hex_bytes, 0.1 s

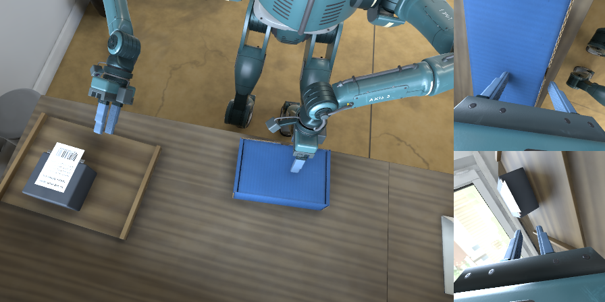R -292 720 333, -27 47 -84, 33 87 37, 30. L 197 759 285, -2 98 -18, 14 18 97, 81. Base. Camera 828, 2 93 36, 100 -2 0

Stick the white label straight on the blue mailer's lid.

9117FE86E8427F2726BB0800800800800800800456800800800
